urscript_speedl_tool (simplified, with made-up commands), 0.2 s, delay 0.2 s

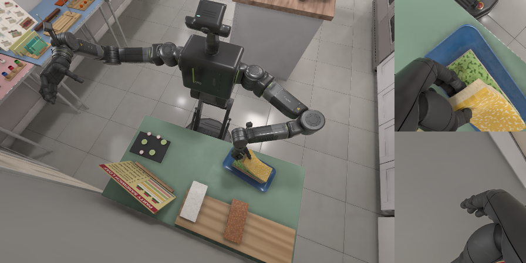R -476 519 410, 66 18 -73, -73 -5 -68, 96, tips 15 -12 123, 21 106 124, 4 106 125, -13 107 122, -28 104 102. L 253 998 304, 64 64 -42, 54 -76 -35, 11, tips 15 -33 124, 24 -59 126, 6 -58 126, -10 -41 65, -21 -39 59. Base. Camera 1993, -2 91 42, 100 2 0

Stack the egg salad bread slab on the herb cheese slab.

right: speedl(in_tool([0.000, 0.000, 0.000, 0.00, 0.00, 0.00]), a=5)
right: rq_move(0)
right: set_thumb([0.000, 0.000, 0.000])
right: set_index([0.000, 0.000, 0.000])
right: set_middle([0.000, 0.000, 0.000])
right: set_ring([0.000, 0.000, 0.000])
right: set_little([0.000, 0.000, 0.000])
left: speedl(in_tool([-0.002, -0.100, 0.021, -0.23, 0.01, 0.01]), a=5)
left: rq_move(230)
left: set_thumb([0.000, 0.000, 0.000])
left: set_index([0.000, 0.000, 0.000])
left: set_middle([0.000, 0.000, 0.000])
left: set_ring([0.000, 0.000, 0.000])
left: set_little([0.000, 0.000, 0.000])
set_base([0.000, 0.000, 0.00])
